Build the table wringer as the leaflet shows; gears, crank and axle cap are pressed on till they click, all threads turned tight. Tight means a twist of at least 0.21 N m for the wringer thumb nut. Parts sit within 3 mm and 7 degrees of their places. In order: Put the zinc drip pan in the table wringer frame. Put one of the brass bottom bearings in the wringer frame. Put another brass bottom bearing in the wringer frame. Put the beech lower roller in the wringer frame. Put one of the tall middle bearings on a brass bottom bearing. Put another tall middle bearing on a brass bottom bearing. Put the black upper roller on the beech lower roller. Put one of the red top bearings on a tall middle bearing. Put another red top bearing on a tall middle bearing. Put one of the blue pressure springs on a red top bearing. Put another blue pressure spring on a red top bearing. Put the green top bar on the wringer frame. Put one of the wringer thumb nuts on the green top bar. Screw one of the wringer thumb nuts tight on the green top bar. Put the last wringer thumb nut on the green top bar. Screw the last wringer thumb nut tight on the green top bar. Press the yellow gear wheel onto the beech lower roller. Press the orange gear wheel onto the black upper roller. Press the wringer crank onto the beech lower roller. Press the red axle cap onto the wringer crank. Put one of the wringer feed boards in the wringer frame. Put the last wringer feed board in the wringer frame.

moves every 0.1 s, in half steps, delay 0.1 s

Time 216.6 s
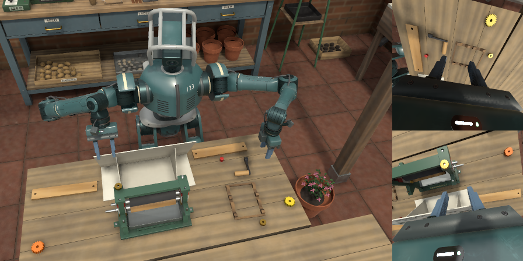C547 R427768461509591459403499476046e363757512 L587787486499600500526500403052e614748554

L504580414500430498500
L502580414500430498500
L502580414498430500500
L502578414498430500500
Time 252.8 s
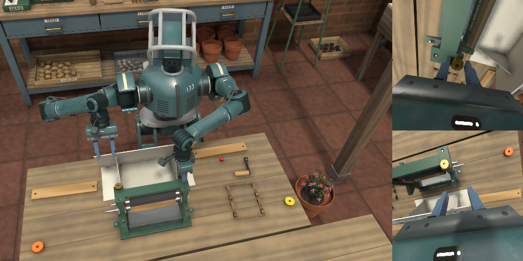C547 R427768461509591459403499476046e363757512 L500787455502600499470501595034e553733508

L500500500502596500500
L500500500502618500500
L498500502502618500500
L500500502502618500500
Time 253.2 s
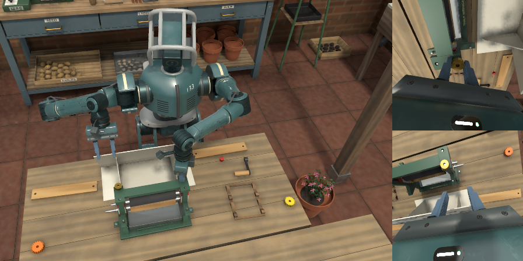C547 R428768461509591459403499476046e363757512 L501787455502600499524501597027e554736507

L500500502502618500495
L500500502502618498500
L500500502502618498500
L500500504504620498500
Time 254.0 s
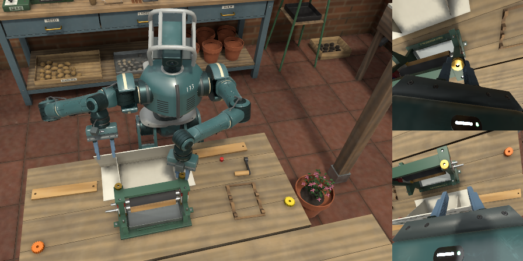C547 R427768461509591459403499476046e363757512 L500787455501600498593498463027e555742505

L502500502502618498500
L502500502502618498500
L502500502502618498500
L502500502502618498500
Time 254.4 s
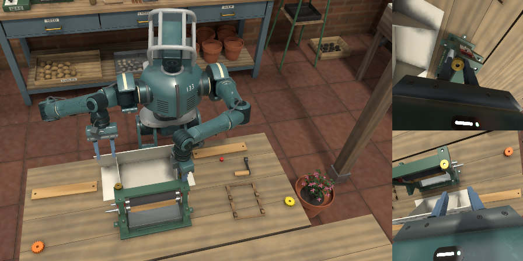C547 R427768461509591459403499476046e363757512 L500787455502600498543498410027e555744505

L502500502504618498500
L502500502504618498500
L502500502504618498500
L502500500502618498500
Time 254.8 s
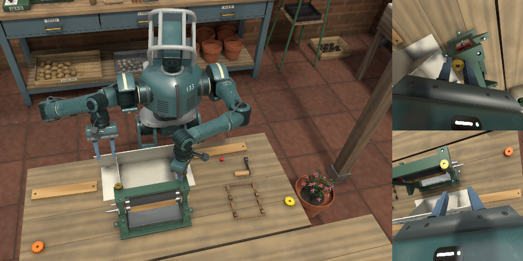C547 R427768461509591459403499476046e363757512 L500787455502600498451499413027e556746504

L502500500502612498500
L502500500502586498500
L500500500502558498500
L500500500502542498500
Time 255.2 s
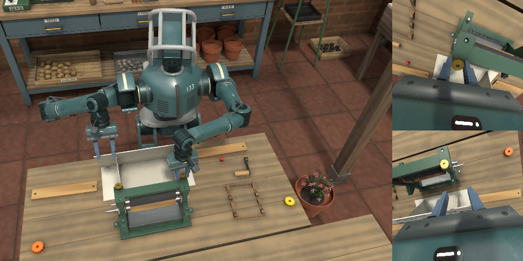C547 R427768461509591459403499476046e363757512 L500787455501600498404501471027e556747504

L500500500502540498500
L500500500500540498500
L500500500500544498500
L500500500500570500500
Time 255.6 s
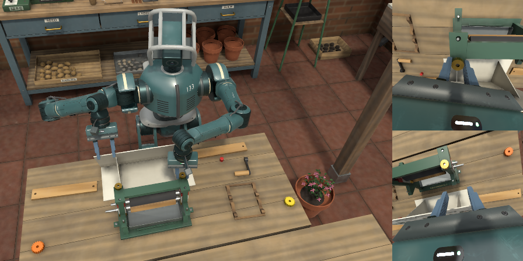C547 R427768461509591459403499476046e363757512 L500787455502600499400502501027e555748504

L500500500502590498500
L500500500502566498500
L500500500500528500500
hold
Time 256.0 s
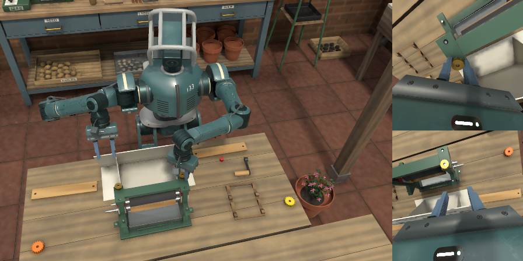C547 R427768461509591459403499476046e363757512 L501787455502600499413502549027e555748503

hold
L500500500500456500510
L500500500498410500507
L500500500498390500500e502486504
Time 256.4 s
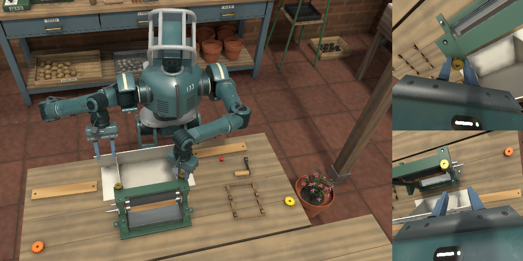C547 R427768461509591459403499476046e363757512 L501787455502600499409502542032e555748503

L500500500498390500500
L500498500498390502500
L498500500498396502500
L500500500498434500500
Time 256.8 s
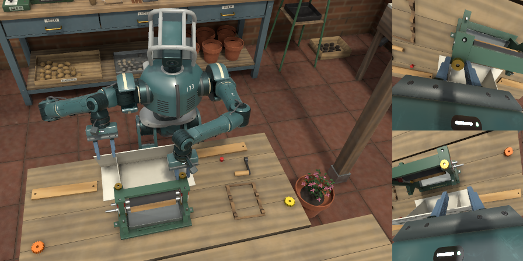C547 R427768461509591459403499476046e363757512 L500787455502600499406501465034e555746504

L500500500500474500500
hold
hold
L500500500500548500490
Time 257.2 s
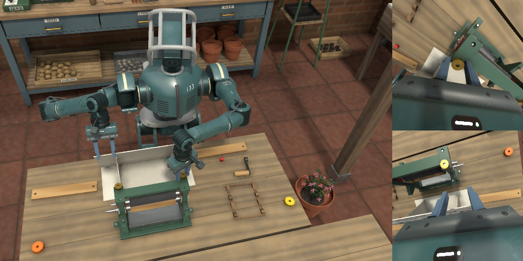C547 R427768461509591459403499476046e363757512 L500787455502600499421501438034e555746504

L500500500502594500500
L500500500502614500500
L500500500502614498500
L500500500502614498497
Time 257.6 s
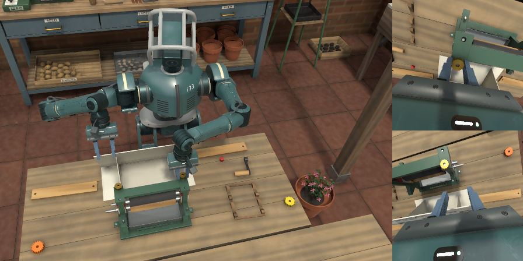C547 R427768461509591459403499476046e363757512 L500787455502600499403501477026e555747504

L500500500502608500500
L500500500500468500500
hold
L500500500498448498494
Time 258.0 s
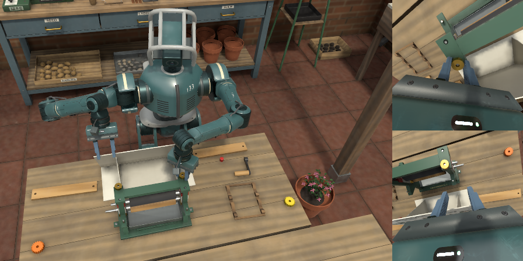C547 R428768461509591459403499476046e363757512 L501787455501600499406501535028e555748504

hold
hold
L500500500498456500508
L500500500498412500500
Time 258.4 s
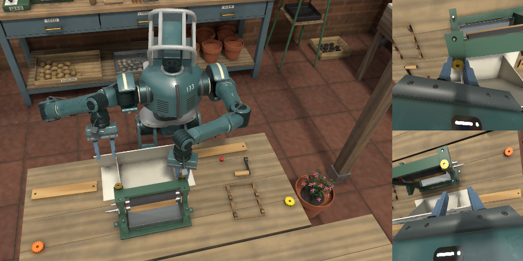C547 R427768461509591459403499476046e363757512 L500787455502600499401502513025e555747504

L500500500498392500500
L500500500498390500500
L500500500498390500500
L500500500498396500500
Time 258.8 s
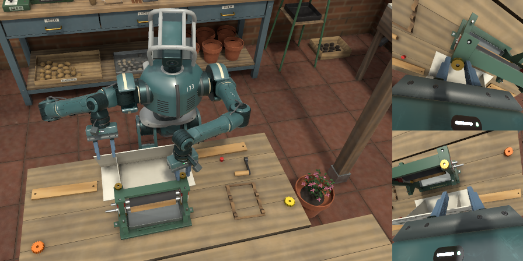C547 R427768461509591459403499476046e363757512 L500787455502600499416501446034e555746504

L500500500500434500500
L500500500500474500500
hold
hold
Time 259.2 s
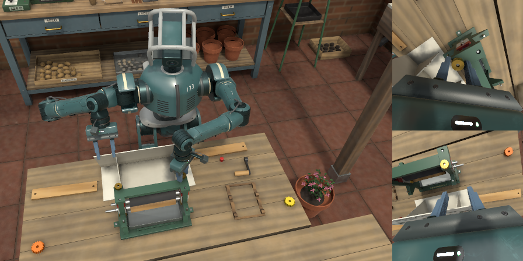C547 R427768461509591459403499476046e363757512 L500787455502600499452501412034e555745504

L500500500500510500466
L500500500500518500500
L500500500500520500500
L500500500500522500500
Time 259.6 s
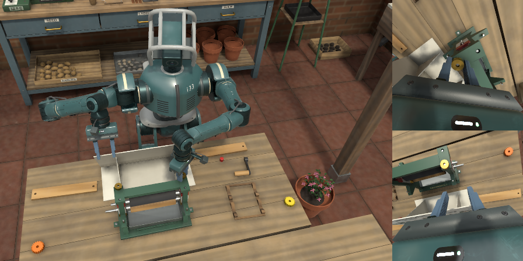C547 R427768461509591459403499476046e363757512 L500787455502600499447500415027e555745504

L500500500500522500500
L500500500502520500500
L500500500502516500500
L500500500500510500500
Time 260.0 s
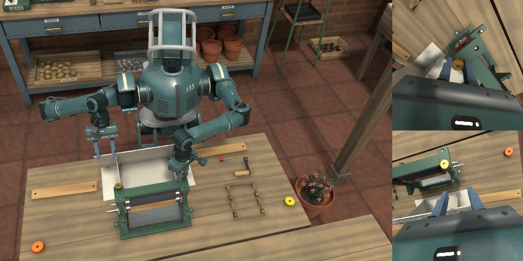C547 R427768461509591459403499476046e363757512 L500787455502600499435500424026e555746504

L500500500500506500500
L500500500500506500500
L500500500500506500500
L500500500500508500500
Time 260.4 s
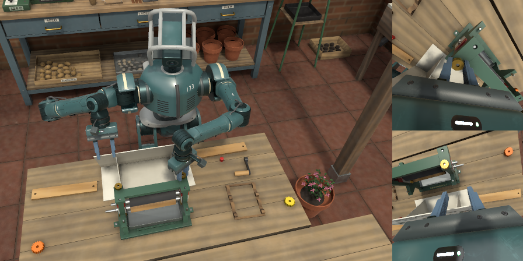C547 R427768461509591459403499476046e363757512 L500787455502600499430500429025e555746504

L500500500502512500500
L500500502502518500500
L500500502502522500500
L500500502500522500500
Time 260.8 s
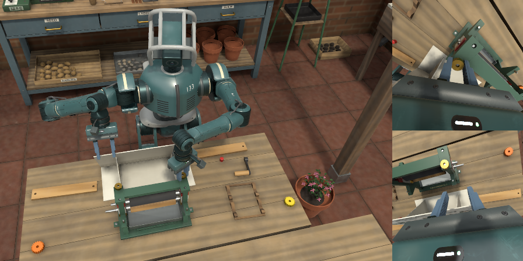C547 R427768461509591459403499476046e363757512 L500787455502600499425500434025e555746504

L500500500500496500500
hold
hold
hold
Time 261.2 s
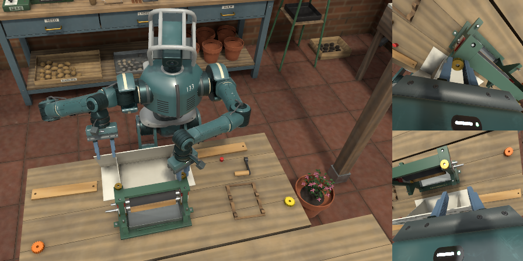C547 R427768461509591459403499476046e363757512 L500787455502600499423500437025e555746504

hold
L500500500500498500513
hold
hold
hold
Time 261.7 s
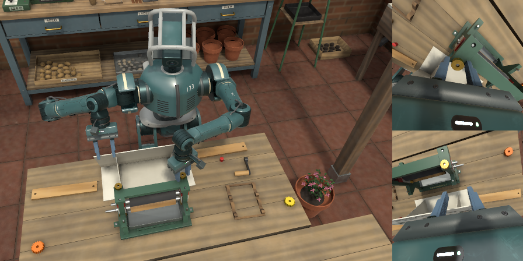C547 R427768461509591459403499476046e363757512 L500787455501600499423500436038e555746504

L500496500
L500478500
L502458502
L519446512500496500500
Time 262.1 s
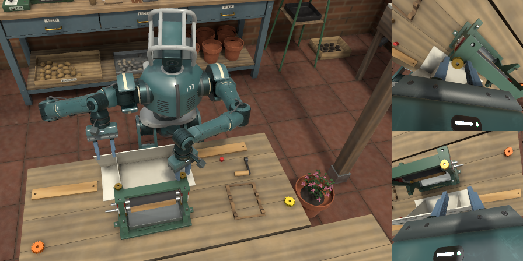C547 R427768461509591459403499476046e363757512 L500784455501600499423500436038e555745504

L540442524500492500500e536460520
L570448541500486500500e571454535
L591458553500482500500e596450551
L605464560502480500500e603462560
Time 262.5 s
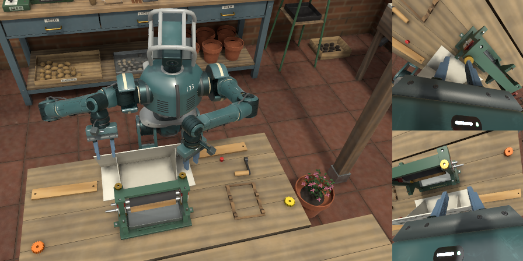C547 R427768461510591459403499476046e363757512 L511773461502600498428500430038e563738508

L607462562502478500500e598472566
L607468562502478500500e593472575
L607472562502478500500e589478581
L608480565502478500500
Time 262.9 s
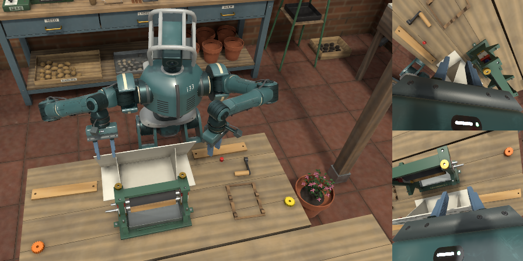C547 R427768461510591459403499476046e363757512 L533766474501600499440500420038e583730522

L610488565502478500500
L611496563500478500500e574508591
L610504565500478500500e567508599
L608510565502478500500e561524596
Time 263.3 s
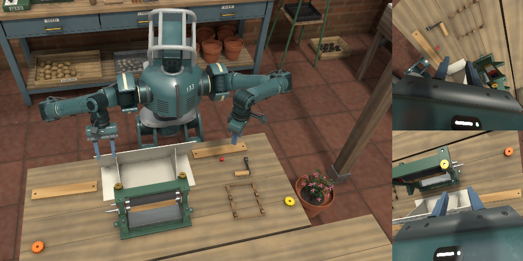C547 R427768461510591459403499476046e363757512 L556764487501600499453499412038e601731540

L609516563502478500500e554538588
L601516558502478500500e545542581
L589514553502482500500e533540571
L569510539502486498500e521528554
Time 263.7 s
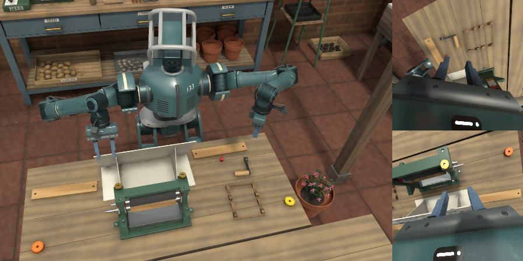C547 R428768461510591459403499476046e363757512 L578767500500600499468499405038e612738559

L546506526500490498500e513520535
L523504512
L508502505
hold
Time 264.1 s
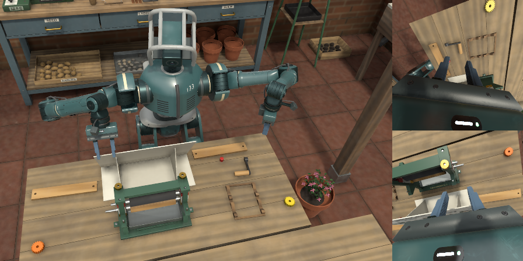C547 R427768461509591459403499476046e363757512 L586768505500600499474499404038e616743568

hold
hold
B500501501
B500501503
B500502505
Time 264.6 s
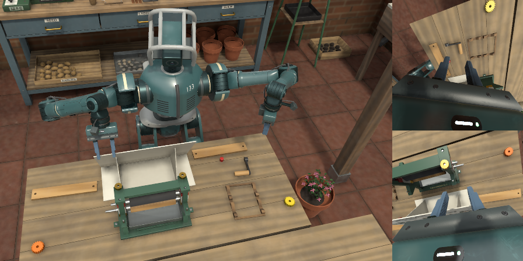C547 R428768461510591459403499476046e364757512 L587768505501600500474500404038e616743568

B500503507
B500504508
B500504510
B500504511
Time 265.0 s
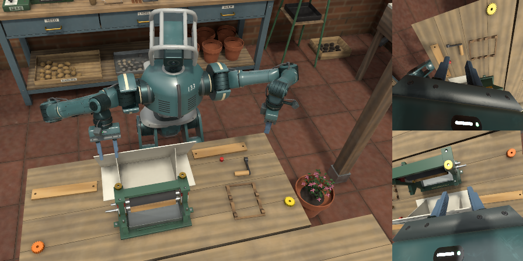C547 R431768460510591459403499474046e366757510 L589768508501600500475500403038e617743571

B499505513
B499506514
B500506515
B500506515
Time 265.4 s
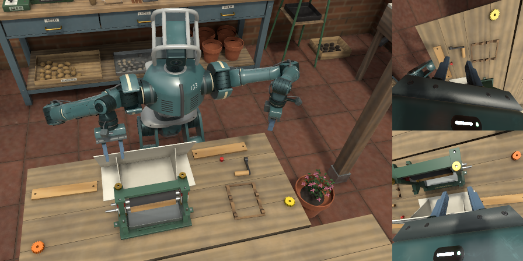C547 R437768459512591459404499471046e370757507 L593768512501600500479500402038e619743577

B500507516
L500500500 B499508517
B499508518
B500507518
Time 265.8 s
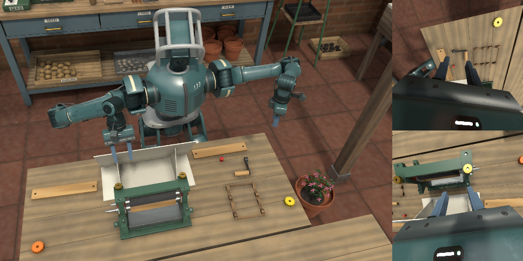C547 R445768458514591460406499466046e377757502 L599768518501600500484500401038e622743584

B500507518
B500507518
B499508518
B499508518
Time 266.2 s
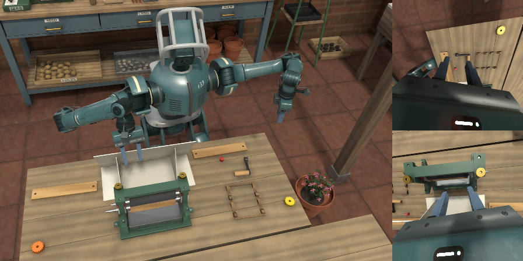C547 R455768457516591461408499461046e384757498 L605768525501600500489500401038e624743592

B500507517
B500507516
B500507516
B499506515
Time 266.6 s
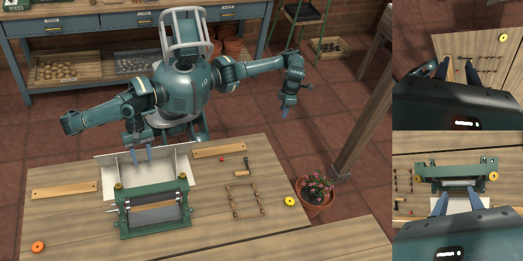C547 R464768457518591462410499457046e391757494 L610768533501600500494500400038e626743600

B500505514
B500505512
B500505511
B499505510
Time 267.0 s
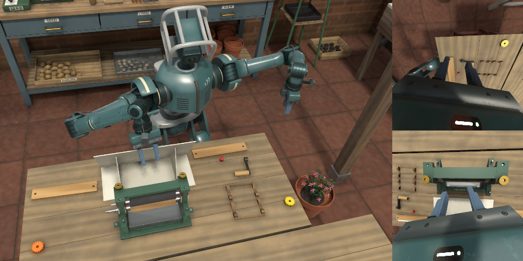C547 R471768457519591462412499453046e397757490 L614768539501600500498500400038e627743607

B500504509
B500503507
B500502505
B500501504
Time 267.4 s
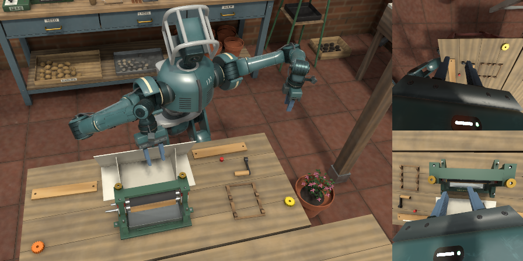C547 R476768457520591463413499451046e400757489 L617768543501600500501500400038e628743611

hold
hold
hold
hold
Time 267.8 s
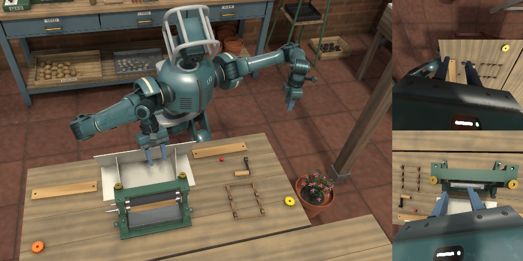C547 R477768457521591463413499450046e401757488 L617768544501600500501500400038e628743612

hold
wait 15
B496501503
B485505511
B470511522
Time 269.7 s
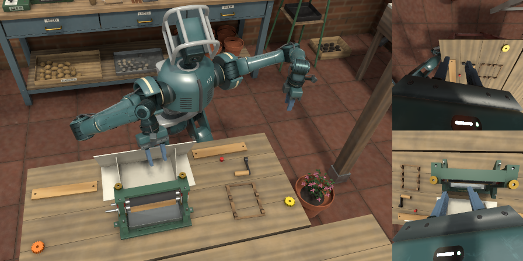C547 R478769457521591463414499450046e401757488 L617768545501600500502500400038e628743613

B456515532
B450517537
B451517536
B460514529
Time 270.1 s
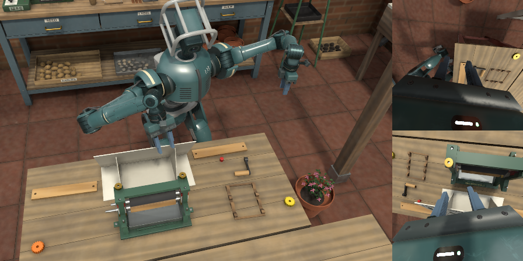C547 R485768475524591465419499442046e406757497 L616768575501600500511500401038e621743640

B473509519
B490504510
B503503511
B512506523
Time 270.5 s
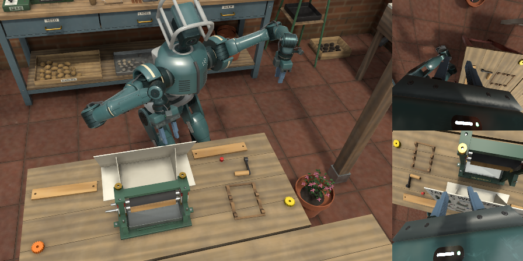C547 R489768485526590466422499438046e409757505 L614768592501600499516499401038e615743661

B518511540
B522516555
B525520565
B527522571
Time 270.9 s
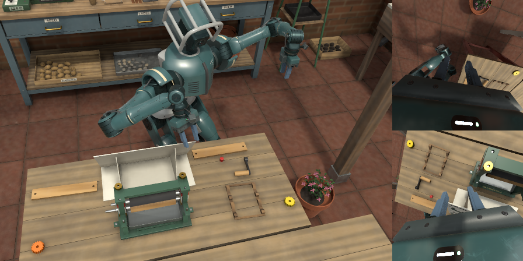C547 R514768483530591470430499428046e428757494 L625768604501600500529500404038e617743671

B528522572
B528521570
B525519563
B521515553
